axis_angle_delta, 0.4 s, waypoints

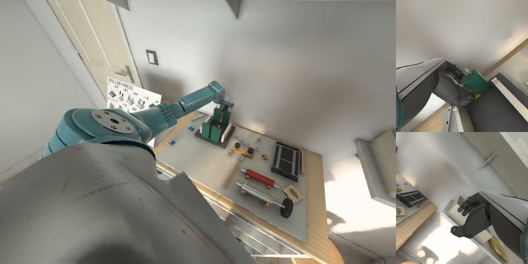R 449 -291 1183, 43 20 -88, 80 38 47, 40, tips 15 19 124, 24 74 126, 6 74 125. L 588 463 994, 0 -1 -100, -92 -38 0, 38, tips 15 -20 124, 24 -74 125, 7 -74 125. Base. Head 51 47. Camera 80 62 1502, 43 53 -73, 78 -62 0

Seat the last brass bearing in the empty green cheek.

right position: 0.0 0.0 0.0; gripper: 4.0; thumb: 0.0 -0.1 0.0; index: 0.0 0.0 0.0; middle: 0.0 -0.1 0.0
left position: 0.0 -0.6 9.3; rotation: 0.02 -0.20 0.98 0.5; gripper: 4.0; thumb: 0.0 0.1 0.0; index: 0.0 -0.1 0.0; middle: 0.0 -0.1 0.0
base: 0.0 0.0 0.0
